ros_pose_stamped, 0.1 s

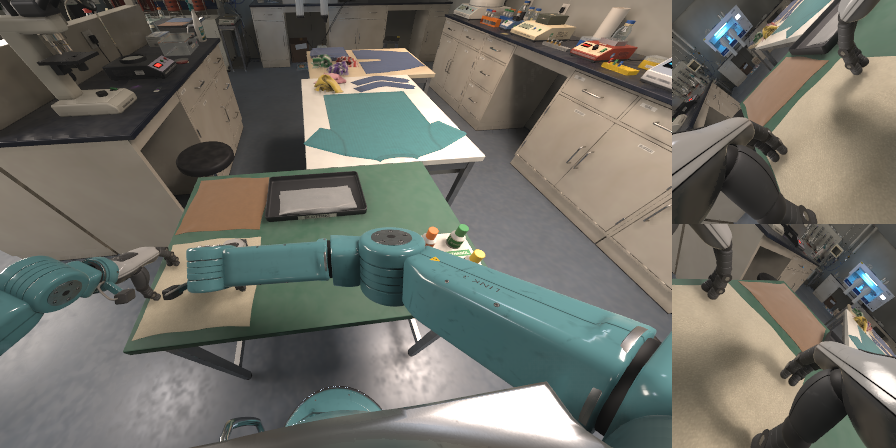R 460 186 823, 1 0 -100, 100 9 1, 75, tips 15 2 124, 21 92 125, 4 92 125. L 465 375 822, 0 0 -100, -99 13 0, 75, tips 15 -2 124, 21 -92 125, 4 -92 125. Base. Head -8 50. Camera 154 -11 1334, 64 -9 -77, -14 -99 0
right_pose: {position: {x: 0.4595, y: 0.1861, z: 0.8227}, orientation: {x: 0.673, y: 0.740, z: 0.003, w: 0.002}}
right_gripper: {position: 0.0749}
right_thumb: {thumb_x: 0.0151, thumb_y: 0.0017, thumb_z: 0.1243}
right_index: {index_x: 0.0214, index_y: 0.0917, index_z: 0.1255}
right_middle: {middle_x: 0.0042, middle_y: 0.0915, middle_z: 0.1250}
left_pose: {position: {x: 0.4648, y: 0.3755, z: 0.8216}, orientation: {x: -0.660, y: 0.751, z: -0.002, w: 0.000}}
left_gripper: {position: 0.0749}
left_thumb: {thumb_x: 0.0153, thumb_y: -0.0019, thumb_z: 0.1242}
left_index: {index_x: 0.0212, index_y: -0.0918, index_z: 0.1251}
left_middle: {middle_x: 0.0042, middle_y: -0.0917, middle_z: 0.1249}
base: {forward: 0.0000, left: 0.0000, turn_left: 0.000}
head: {pan: -0.139, tilt: 0.872}

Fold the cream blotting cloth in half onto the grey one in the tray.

right_pose: {position: {x: 0.4595, y: 0.1861, z: 0.8197}, orientation: {x: 0.673, y: 0.740, z: 0.003, w: 0.002}}
right_thumb: {thumb_x: 0.0150, thumb_y: 0.0012, thumb_z: 0.1244}
right_index: {index_x: 0.0213, index_y: 0.0917, index_z: 0.1254}
right_middle: {middle_x: 0.0042, middle_y: 0.0917, middle_z: 0.1250}
left_pose: {position: {x: 0.4648, y: 0.3755, z: 0.8185}, orientation: {x: -0.660, y: 0.751, z: -0.002, w: 0.000}}
left_gripper: {position: 0.0751}
left_thumb: {thumb_x: 0.0150, thumb_y: -0.0014, thumb_z: 0.1242}
left_index: {index_x: 0.0212, index_y: -0.0920, index_z: 0.1251}
left_middle: {middle_x: 0.0042, middle_y: -0.0919, middle_z: 0.1249}
head: {pan: -0.141, tilt: 0.872}
